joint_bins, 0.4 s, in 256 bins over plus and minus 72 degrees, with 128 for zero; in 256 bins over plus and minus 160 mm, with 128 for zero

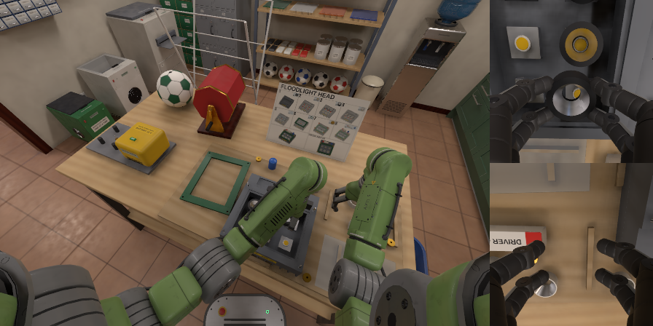R joints 27 -24 74 63 119 149 26, 420 -365 133, 0 1 -100, 41 91 1, 54, tips 18 -35 147, 18 35 147, -18 35 147, -18 -34 146. L joints -49 3 56 52 122 145 -34, 391 -152 131, 0 1 -100, 91 -42 -1, 36, tips 19 26 146, 18 -26 146, -18 -26 146, -18 26 146. Torso joints 809. Base. Head 0 52. Camera 108 -2 789, 62 0 -79, 0 -100 0

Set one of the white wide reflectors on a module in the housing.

147 152 108 116 141 111 122 109 128 128 128 128 128 128 128 128 128 128 128 128 125 137 115 127 136 118 139 43 128 128 128 128 128 128 128 128 128 128 128 128 128 128 128 128 128 128
